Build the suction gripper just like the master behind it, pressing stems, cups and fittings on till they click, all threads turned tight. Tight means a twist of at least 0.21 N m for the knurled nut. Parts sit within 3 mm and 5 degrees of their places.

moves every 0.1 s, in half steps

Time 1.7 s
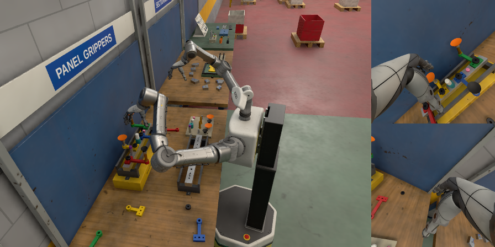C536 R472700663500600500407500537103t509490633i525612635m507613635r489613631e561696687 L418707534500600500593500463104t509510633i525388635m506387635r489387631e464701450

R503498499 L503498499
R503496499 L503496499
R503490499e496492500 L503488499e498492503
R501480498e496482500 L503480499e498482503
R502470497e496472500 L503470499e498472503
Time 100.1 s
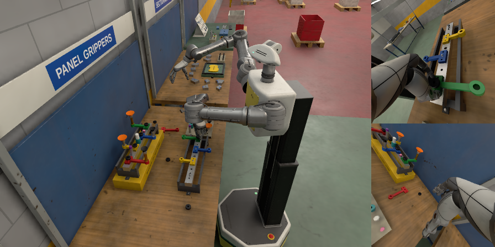C536 R477705665500600500403500475103t509490633i525612635m506613635r489613631e588640683 L506761565499600500451500587024t514478634i516421635m507453580r489457571e501678511

L502498497503400499500r500500501e486518457
L502498497501404498500
L501498498501440498500
L501498498501476498500
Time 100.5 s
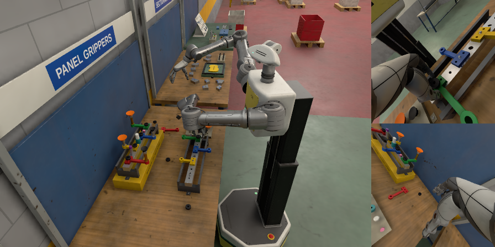C536 R477705665500600500403500475103t509490633i525612635m507613635r489613631e588640683 L506761565500600500413500549024t514478634i516421635m507453580r489457571e498681502

hold
hold
L504498498502502501500t500498500i500501500
Lt500495499i500505499
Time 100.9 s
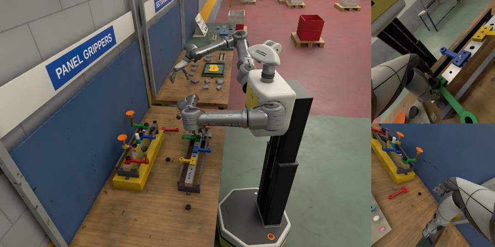C536 R477705665500600500403500475103t509490633i525612635m506613635r489613631e588640683 L506761566500600500413500549023t514477634i517422635m507453580r489457571e498682501

L503498495t502482496i502518496m500500498r500499498
Lt500498500i499502500m500500501r500499500
Lt499504501i499500501
Lt500489498i501509498m500499500r500500499
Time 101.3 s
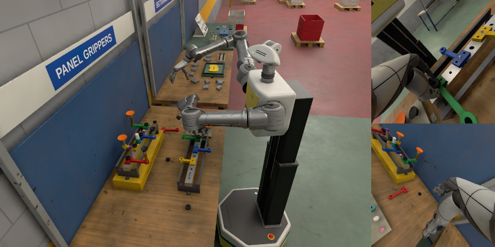C536 R477705665500600500403500475103t509490633i525612635m507613635r489613631e588640683 L506761565500600500413500549017t515474634i516427635m507453580r489456571e498682501

Lt503471490i505527490m500500497r500500497
Lt505458482i507538482m500500496
Lt505461483m500500497r500500497
Lt505461483m500500497r500500497
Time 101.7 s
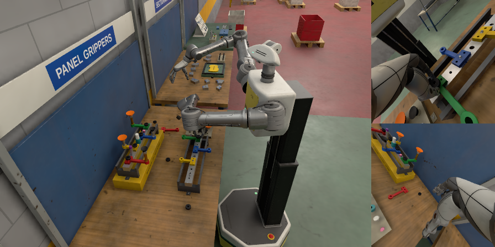C536 R477705665500600500403500475103t509490633i525612635m506613635r489613631e588640683 L506761565500600500413500549011t515470633i517431634m507453576r489456567e498682501

Lt505461483m500500497r500500497
Lt504461483m500500497r500499497
Lt505461482m500500497r500499497
Lt505461482m500500497r500499497
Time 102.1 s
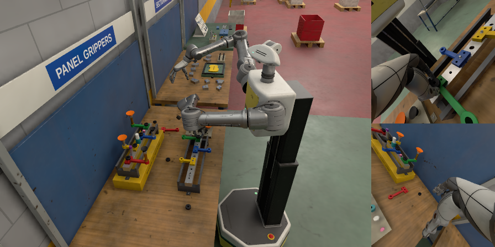C536 R477705665500600500403500475103t509490633i525612635m506613635r489613631e588640683 L506761565500600500413500549011t515470633i517431634m507453572r489455563e498682501

L502498497500502500500t505461482m500500497r500499497
L502498497500520500500t505461483m500500497
L504498498500538500500t505461483m500499498r500499498e510492536
L504498498499548502500t505461483m500499498
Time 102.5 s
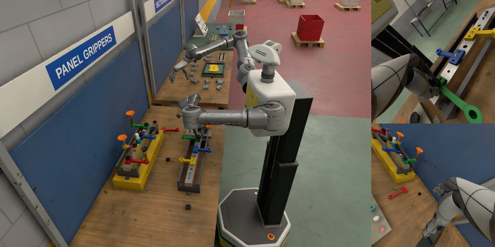C536 R477705665500600500403500475103t509490633i525612635m506613635r489613631e588640683 L506761565500600500423500564012t515469633i517431634m507452569r489454560e498681504

L504498498499550502500t505461482m500499499
L504498498500552500500t504461482
L503498499500552500500t504461483
L503498499499550502500t504461483
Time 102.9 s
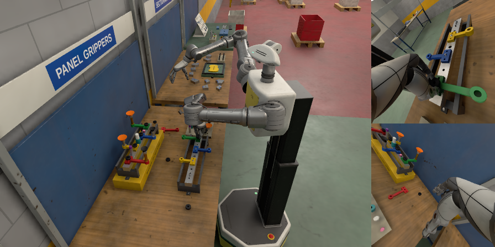C536 R477705665500600500403500475103t509490633i525612635m506613635r489613631e588640683 L506761565500600500452500588012t515469633i516431634m507452568r489454560e500680509

L503498499501550503500t504462483e508486523
L504498498500550500500t504462483i507537482
L499498497500550500500t504463483
L498498496499550502500t504463484
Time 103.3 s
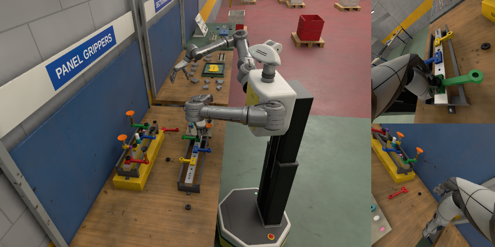C536 R477705665500600500403500475103t509490633i525612635m506613635r489613631e588640683 L507761565500600500486500599010t516467633i516430634m507452568r489454560e501677512

L495498497501548503500t502472489i505529488
L495498497501530503500t501490497i502511497
L492498498501512503500t500502500i499500500
Li498500500
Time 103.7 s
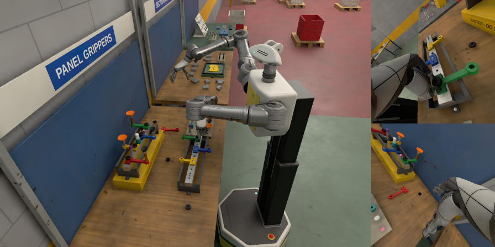C536 R477705665500600500403500475103t509490633i525612635m507613635r489613631e587640683 L507761565500600500504500600012t516468633i516429635m507452568r489454560e501676513

L491498499t500502500i500499500
hold
Lt500502500i500499499
Lt499508500i500494499m500501504r500501503
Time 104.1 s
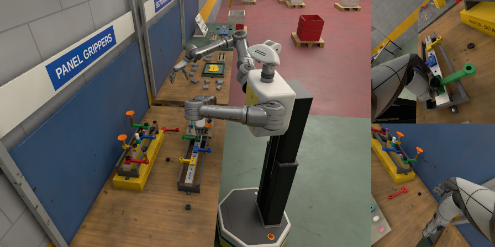C536 R477705665500600500403500475103t509490633i525612635m506613635r489613631e588640683 L506761565499600500504500600016t515471633i516426635m507452568r489454560e501676513

Lt499509501i500492500m500501507r500501506
Lt499506501m500502508r500501506
L501498498500494500500t500501501i500498501m499500507r500501506
L501498498500460500500i500502500m499500505r500501505
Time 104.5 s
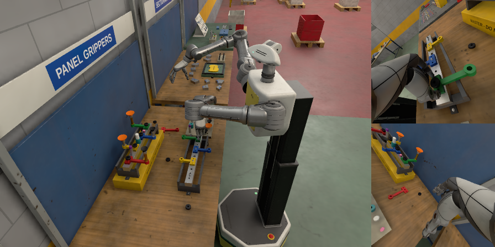C536 R477705665500600500403500475103t509490633i525612635m507613635r489613631e588640683 L506761565499600500500500600025t514478634i516419635m507453577r489455568e501676513

L502498497500422500500i500502500r500501504e499516490
L502500497501402498500m500500502
L502498497503398499500r500501501
L502498497503398499500e486516457
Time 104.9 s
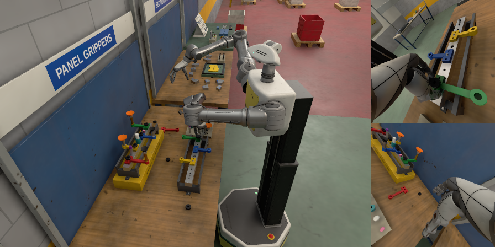C536 R477705665500600500403500475103t509490633i525612635m506613635r489613631e588640683 L506761565499600501436499577024t514477634i516421635m507453580r489456571e500680508

L502498497501404498500r500500501
L501498498501438498500
L501498498501476498500
L503498499500496500500
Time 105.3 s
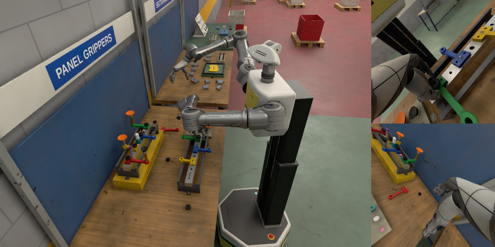C536 R477705665500600500403500475103t509490633i525612635m507613635r489613631e588640683 L506761565500600500413500549024t514477634i516421635m507453580r489456572e498682501

hold
hold
L500498496t501498500
L499498495t501496500i500504500
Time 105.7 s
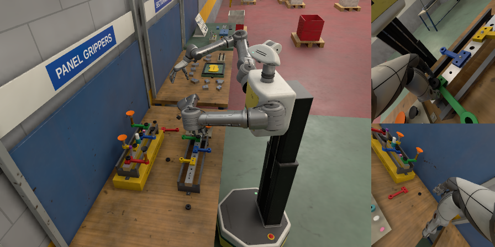C536 R477705665500600500403500475103t509490633i525612635m507613635r489613631e588640683 L506761565500600500413500549023t514476634i516421635m507453580r489456572e498681501

L500498496t501495500
Lt501495500
Lt501496500i500504500
Lt501496500
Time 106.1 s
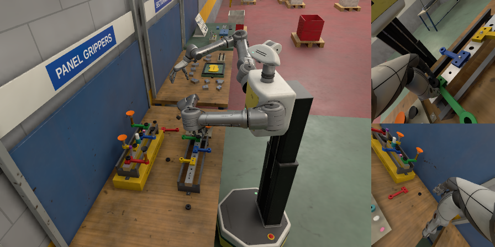C536 R477705665500600500403500475103t509490633i525612635m506613635r489613631e588640683 L506761565500600500413500549016t515471634i517425635m507453580r489456572e498681501

Lt500501500i500504500
Li500504500
hold
Li500504500
Lt501491498i501507498r500500499
Lt502475492i503522492m500500497r500500497
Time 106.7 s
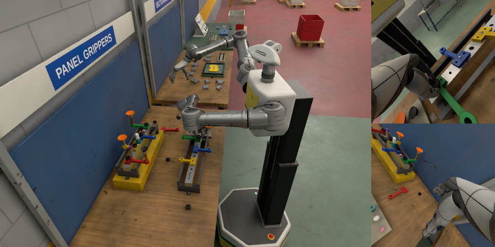C536 R477705665500600500403500475103t509490633i525612635m506613635r489613631e588640683 L506761565500600500413500549013t515471634i517430635m507453580r489456571e498681501

Lt505461484i506535483
Lt505459482i507538481m500500496r500500497
Lt505460482m500500497r500500497
Lt505460482i507538481m500500497r500500497
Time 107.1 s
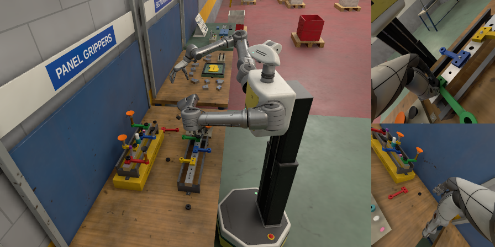C536 R477705665500600500403500475103t509490633i525612635m506613635r489613631e588640683 L506761565500600500413500549011t515469634i516431635m507453575r489456567e498682501

Lt505460482m500500497r500500497
Lt504460482m500500497r500499497
Lt505455477i508543476m500500497r500499497
Lt506452474i509546472m500500497r500499497
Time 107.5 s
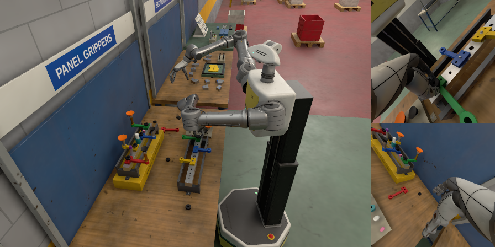C536 R477705665500600500403500475103t509490633i525612635m507613635r489613631e588640683 L506761565500600500413500549011t515468634i517430635m507453572r489455563e498682501

L502498497500502500500t506451473m500500497r500499497
L504498498500516500500t506452473i509547471m500499497
L505498496500530500500t506452474r500499498
L505496496500538500500t506453474r500499499
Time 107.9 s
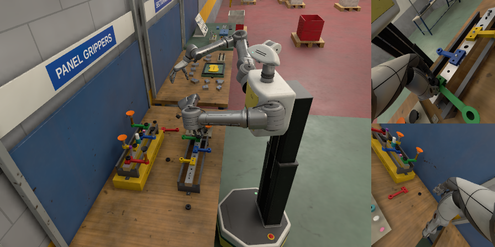C536 R477705665500600500403500475103t509490633i525612635m507613635r489613631e588640683 L505761565500600500420500560010t516467633i516429634m507452568r489454560e498682503

L506496497500538500500t506454475i510549471m500499499e509492528
L507498495500530500500t506454475
L504498498500488500500t506454475
Lt506454475
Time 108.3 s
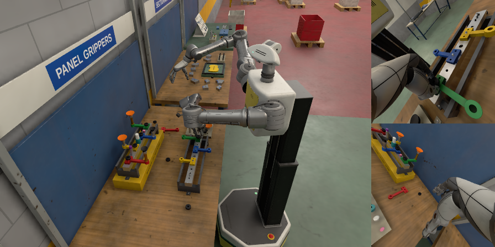C536 R477705665500600500403500475103t509490633i525612635m506613635r489613631e588640683 L505761566500600500423500564010t516466633i516428634m507451568r489454560e499681505

Lt505455475i511550470
Lt505455475
Lt505455475
L505496496500508500500t505455475
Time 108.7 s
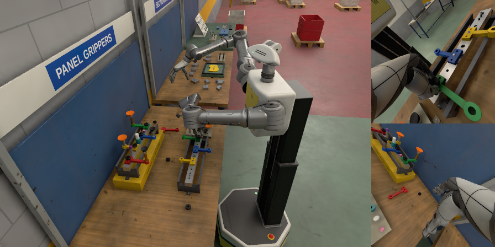C536 R477705665500600500403500475103t509490633i525612635m506613635r489613631e588640683 L505761566500600500423500564010t516466633i516428634m507451568r489454560e499681504

L505496496500520500500t505455475
L505498496500530500500t505455475
L505496496500534500500t505455475
L505496496500530500500t505456475i511551470
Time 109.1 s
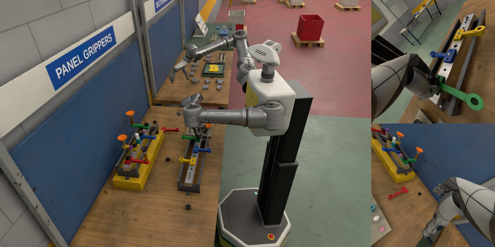C536 R477705665500600500403500475103t509490633i525612635m506613635r489613631e588640683 L505761566500600500436500577010t516465633i516427634m507451568r489454560e500681507

L506496494500518500500t504456476
Lt504456476
Lt504456476
Lt504456476
L504498498500500500500t504456476
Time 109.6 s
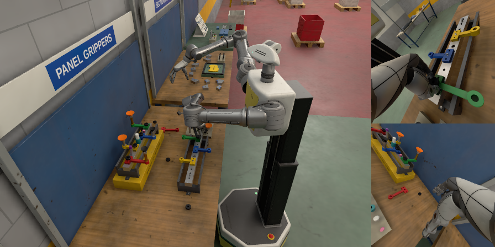C536 R477705665500600500403500475103t509490633i525612635m506613635r489613631e588640683 L505761566500600500439500579010t516465633i516427634m507451568r489454560e500681508

Lt504456476
Lt503457476
Lt503457476i511553469
Lt501470487i507538484
Lt500493498i502510498
Lt500501500i500499500
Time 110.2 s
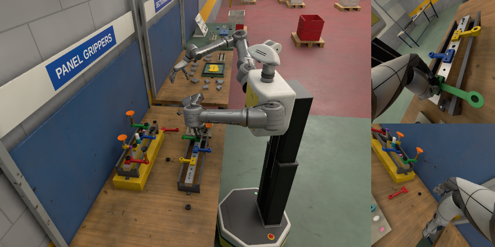C536 R477705665500600500403500475103t509490633i525612635m506613635r489613631e588640683 L505761565500600500438500579012t516467633i516427635m507451568r489454560e500681508

hold
L504498498i500499500
Lt500499500i500499500
Lt500502499i500496500
Lt498508500i500491500m500501505r500502504
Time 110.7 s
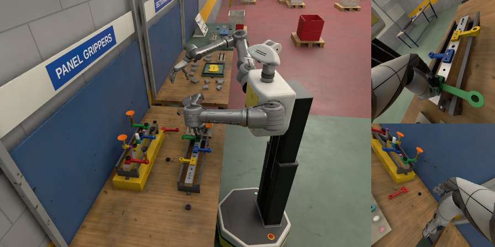C536 R477705665500600500403500475103t509490633i525612635m506613635r489613631e588640683 L505761565500600500439500579016t515469633i516424635m507451568r489454560e500681508

Lt498512500m500502508r500501506
Lt498509501i500496501m500502508r500501507
Lt499504501i500500501m500500506r500501506
Lt500500501i501502501m500500505r500501505
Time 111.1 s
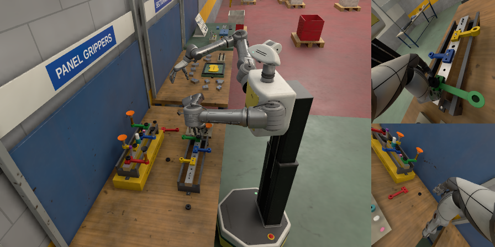C536 R477705665500600500403500475103t509490633i525612635m506613635r489613631e588640683 L505761565500600500439500579029t514480634i516416635m507453576r489455567e500681508

Lt500499500i501503500r500501504
Li500503500m500500502
hold
L502492497i500501500
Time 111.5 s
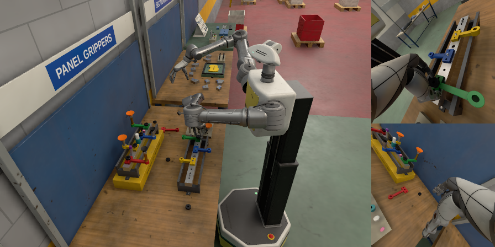C536 R477705665500600500403500475103t509490633i525612635m506613635r489613631e588640683 L505761565500600500439500579026t514479634i516419636m507453580r489456571e500681508

L501474494502504501500
L499454486e491466492
L489446463e484438479
L479446440500492500500e479434449
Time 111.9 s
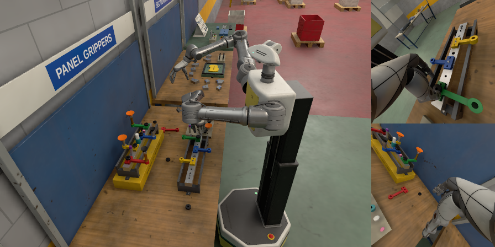C536 R477705665500600500403500475103t509490633i525612635m506613635r489613631e588640683 L504752561499600501440499580026t514479634i516420636m507453580r489456571e498673504

L471444418500474500500e475448419
L467444405498458499500e476460398
Re496502500 L465448401499448497500e483464389
L466450402499442497500e492464382
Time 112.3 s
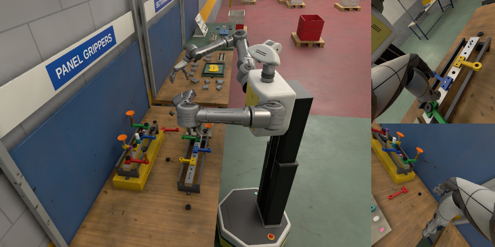C536 R477705665500600500403500475103t509490633i525612635m507613635r489613631e588639683 L496741542499600501419499559026t514479634i516420636m507453580r489456571e493663483

L470454404498438499500
L472456408498436499500
L474458409501432498500e515486377
L475460407501430498500
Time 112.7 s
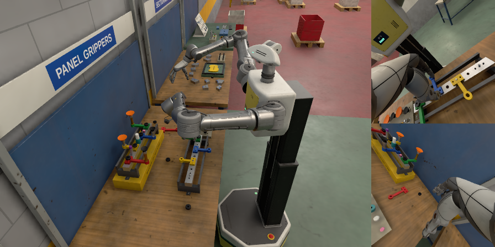C536 R477705665500600500403500475103t509490633i525612635m506613635r489613631e588640683 L490732523499600501401499515026t514479634i516420636m507453580r489456571e495657457

L478462406501430498500
L479464409498428499500
L482464411498426499500e551472391
L484464412501426498500e562468393
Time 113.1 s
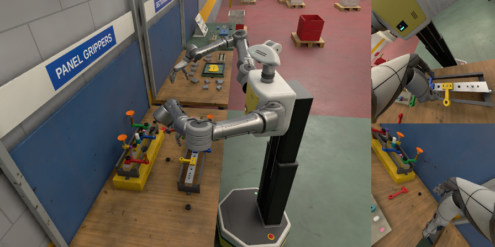C536 R477705665500600500403500475103t509490633i525612635m507613635r489613631e588640683 L486725504499600500407499462026t514479634i516420636m507453580r489456571e504652431

L484466412503426499500e569470397
L487468411500424500500e574474404
L488468410500424500500e583472409
L489468411500424500500e587474417
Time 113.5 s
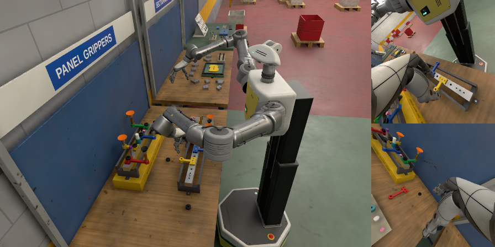C536 R477705665500600500403500475103t509490633i525612635m506613635r489613631e588639683 L482718486499600500441500419026t514479634i516420636m507453580r489456571e520645410

L491468412500424500500e591472426
L494468411500424500500e596472433
L495470412500424500500e600476440
L496468410502424501500e599478449
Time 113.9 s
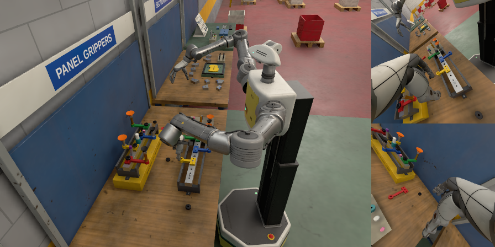C536 R477705665500600500403500475103t509490633i525612635m507613635r489613631e588640683 L481712468500600500493500400026t514479634i516420636m507453580r489456571e541639395

L497470408502426501500e598478458
L500472408500428500500
L501472406500428500500
L504472405500428500500
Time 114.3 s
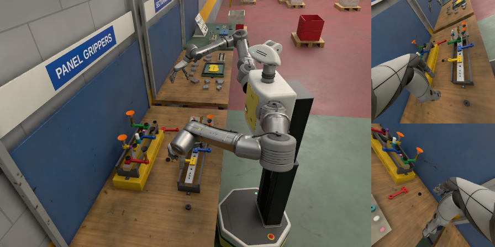C536 R477705665500600500403500475103t509490633i525612635m506613635r489613631e588640683 L480706448500600501545501411026t514479634i516420636m507453580r489456571e563636387

L505474404500430500500
L508476403500432500500
L510476399500434500500
L512478396498436499500
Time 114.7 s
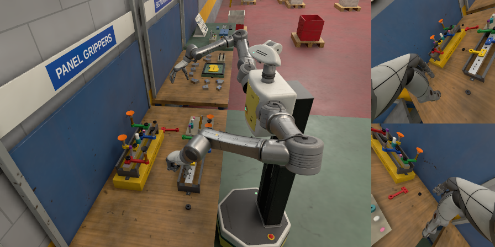C536 R477705665500600500403500475103t509490633i525612635m506613635r489613631e587640683 L482701427500600501582501443026t514479634i516420636m507453580r489456571e581636383

L514482395498440499500
L516484392497444501500
L518490388497452501500
L519498391500462500500
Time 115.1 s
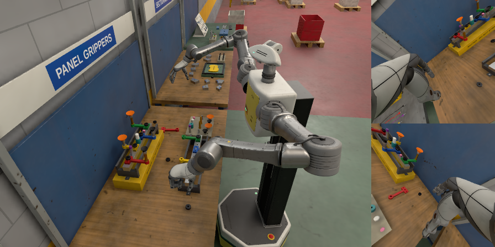C536 R477705665500600500403500475103t509490633i525612635m506613635r489613631e587640683 L485698405499600501597501477026t514479634i516420636m507453580r489456571e595637383

L518512402500480500500
L514524420
L511534449
L508534474
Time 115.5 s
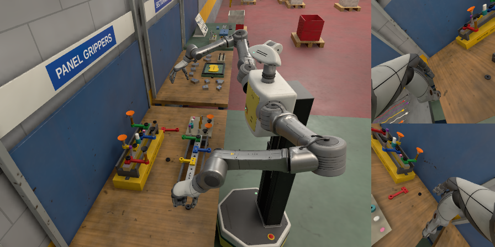C536 R477705665500600500403500475103t509490633i525612635m507613635r489613631e587639683 L487704390499600501598501483026t514479634i516420636m507453580r489456571e599638383

L504520493
hold
L502498501
hold
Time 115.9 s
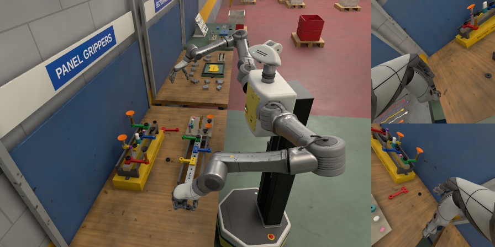C536 R477705665500600500403500475103t509490633i525612635m507613635r489613631e587639683 L487706390500600501598501483026t514479634i516420636m507453580r489456571e598638383

L505498499500498500500
L516496500498496499500
L522494501498496499500
Le510508499
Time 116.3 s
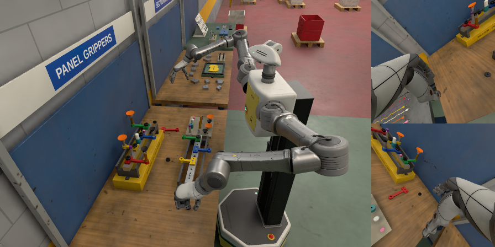C536 R477705665500600500403500475103t509490633i525612635m507613635r489613631e587639683 L490705390500600500599500485026t514479634i516420636m507453580r489456571e601638383

hold
hold
hold
hold
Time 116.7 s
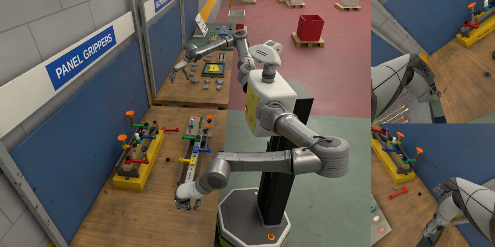C536 R477705665500600500403500475103t509490633i525612635m506613635r489613631e587639683 L490705390500600500599500485026t514479634i516420636m507453580r489456571e601639383

hold
L506498501
hold
hold
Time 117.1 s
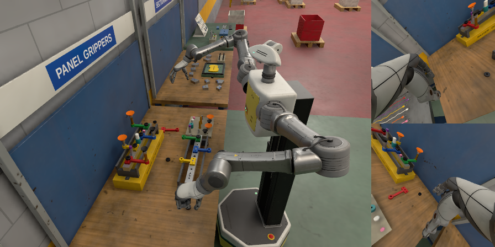C536 R477705665500600500403500475103t509490633i525612635m506613635r489613631e587639683 L490705390500600500599500485026t514479634i516420636m507453580r489456571e602639383

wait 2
Rr500496501
Rr499475498
Ri501500500r499439478
Rr500437450
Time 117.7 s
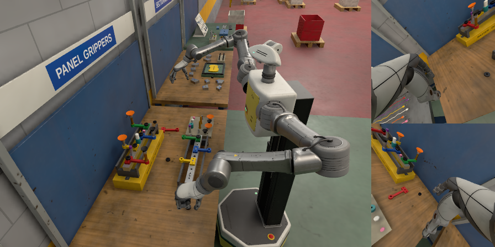C536 R477705665500600500403500475103t509490633i525612635m506613635r487566621e587639683 L490705390500600500599500485026t514479634i516420636m507453580r489456571e602639383

Rr502461445
Rr502490463
hold
Rr500500496
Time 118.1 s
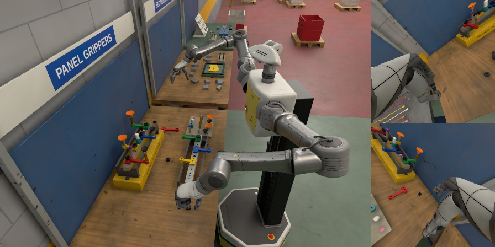C536 R477705665500600500403500475103t509490633i526612635m507613635r489544573e587639683 L490705390500600500599500485026t514479634i516420636m507453580r489456571e602639383

R499504497t501504501i500497501m500498500
R492518486t501508501i500494501m500494500r500500499
R482534476500496500500t502510500i500491500m500491500
R470550464500484500500t502510500i500490500m500489500
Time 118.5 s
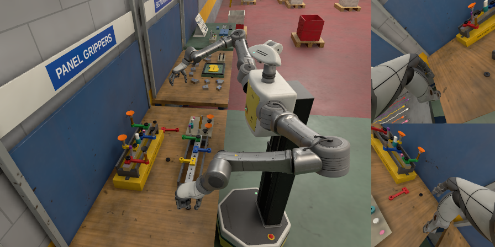C536 R474710661500600500404500473089t510499634i526604636m506605635r489543572e584639683 L490705390500600500599500485026t514479634i516420636m507453580r489456571e602639383

R463566456500474500500t502510500i500491499m500489500
R460574449500464500500t501505500i500491500m500489500
R460576449499456502500t501504500i500496500m500495500
R460576449499450502500t500501500m500499500
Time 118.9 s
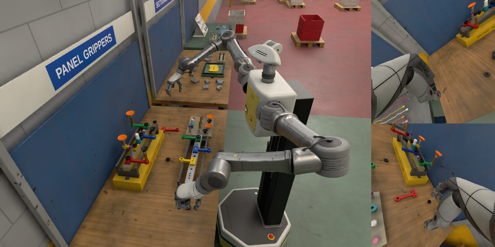C536 R465726651501600500415500447071t511507634i526595636m506594635r489543572e567639682 L490705390500600500599500485026t514479634i516420636m507453580r489456571e601639383

R460576449500448500500t501514500i500494500m500494499r500500498
R460574449502446501500t500501500i500499500m500498500r499500500e387528472
R459574451501446503500t500509500i500496500m500495500r500500499
R460572449499444502500t499495500i500501500m500502501r500500501
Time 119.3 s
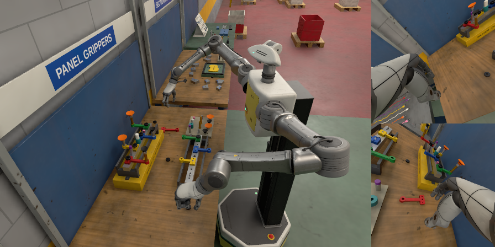C536 R456742640500600500441500419061t513514634i526591636m506591635r489543571e545645676 L490705390500600500599500485026t514479634i516420636m507453580r489456571e602639383

R462576450500446500500
R460576449500448500500
R460578449500450500500e409578445
R462578450499456502500e414578441
